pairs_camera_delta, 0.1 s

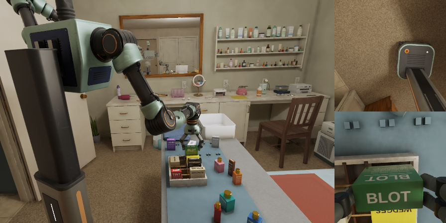R 141 208 1040, 3 95 30, 100 -4 2, 68, tips 0 -45 145, 12 40 147, -12 41 147. L -527 -266 1194, 3 95 30, 89 11 -45, 126, tips 0 75 145, 12 -74 147, -12 -74 147. Base. Camera 633, -3 -95 -30

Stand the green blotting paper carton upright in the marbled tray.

R: position x=+3 y=+2 z=+1 rotation rx=+0.5 ry=+0.1 rz=-0.3 grip=-15 thumb thumb_x=+0 thumb_y=+8 thumb_z=+0 index index_x=+0 index_y=-8 index_z=-1 middle middle_x=+0 middle_y=-7 middle_z=-1 | L: position x=+0 y=+0 z=+0 | base forward=+0 left=+0 turn_left=+0.0
